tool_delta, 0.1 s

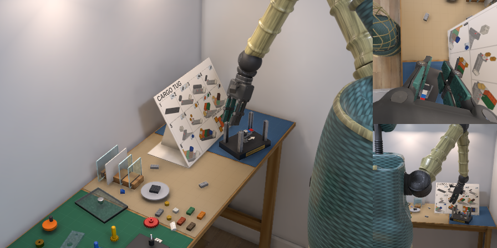R 168 956 1625, -28 93 -24, -65 0 76, 26. Base. Camera 1116, 0 52 86, 100 0 0

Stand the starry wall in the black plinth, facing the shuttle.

R552502517502504495500 B500500500
